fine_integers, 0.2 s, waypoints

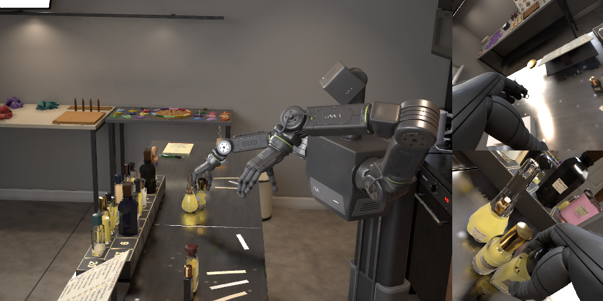R 290 -685 1000, 0 0 -100, 95 -32 0, 39, tips 13 14 105, 17 66 106, 4 65 106, -11 65 102, -23 67 92. L 447 170 1308, 0 0 -100, -100 0 0, 81, tips 13 10 103, 18 -89 104, 3 -89 105, -11 -90 102, -24 -88 86. Base. Camera 1051 1402 1810, -37 -89 -28, -93 38 2
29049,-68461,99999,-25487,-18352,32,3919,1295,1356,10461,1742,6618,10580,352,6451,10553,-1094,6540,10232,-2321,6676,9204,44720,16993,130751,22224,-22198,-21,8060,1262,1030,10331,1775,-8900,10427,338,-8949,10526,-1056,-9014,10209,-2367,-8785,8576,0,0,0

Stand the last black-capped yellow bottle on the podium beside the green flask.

29033,-68495,99597,-25491,-18359,27,2273,1296,2064,10461,1742,5726,10577,351,5684,10548,-1092,5729,10226,-2318,5939,9199,44718,16989,130753,22224,-22196,-17,8060,1260,1030,10331,1776,-8900,10427,338,-8949,10526,-1057,-9014,10209,-2368,-8784,8576,1,-6,2
